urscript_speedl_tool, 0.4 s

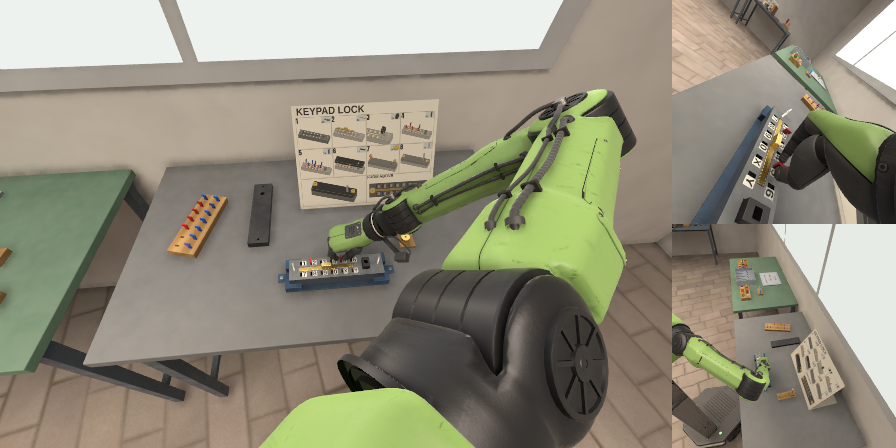R 13 617 382, -10 98 15, -99 -10 -3, 0, tips 14 37 124, 16 59 125, 7 44 65, -10 42 58. Base. Head -46 52. Camera 675, 0 78 62, 100 0 0

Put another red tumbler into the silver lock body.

speedl(in_tool([0.000, 0.000, -0.004, 0.00, 0.00, 0.00]), a=5)
rq_move(238)
set_thumb([0.000, -0.004, 0.000])
set_index([0.000, 0.000, 0.000])
set_middle([0.000, 0.000, 0.000])
set_ring([0.000, 0.000, 0.000])
set_base([0.000, 0.000, 0.000])
set_head([0.00, 0.00])
